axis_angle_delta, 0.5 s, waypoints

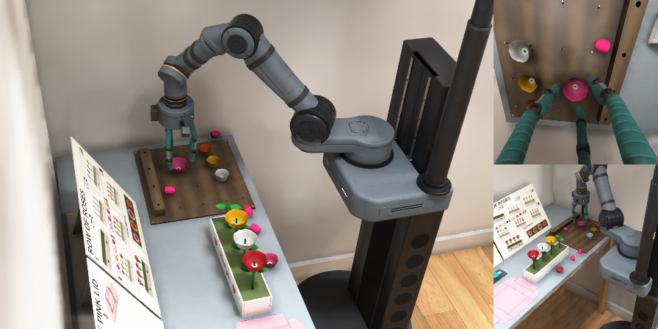R 538 -243 49, -1 0 -100, 66 75 -1, 68. Base. Camera 821 1331 1332, -23 -74 -63, -96 27 5

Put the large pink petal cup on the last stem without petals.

position: -0.1 0.0 -2.1; rotation: -0.77 -0.62 -0.13 0.2
base: 0.0 0.0 0.0
